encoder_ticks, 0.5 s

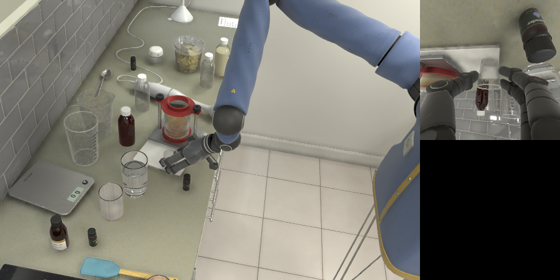R joints 105 23 -130 119 -73 -45 118, 792 -179 965, 67 -23 -71, 34 94 2, 40, tips 0 -34 176, 15 27 178, -15 30 178. Torso joints 773. Base. Camera 559 892 2022, 8 -75 -66, -98 -18 8
3247,2313,573,3398,1221,1541,3389,40,0,-34,176,15,27,178,-15,30,178,773,0,0,2048

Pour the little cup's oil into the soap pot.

3246,2313,573,3397,1221,1540,3389,63,0,-44,176,15,42,178,-15,42,178,773,0,0,2048
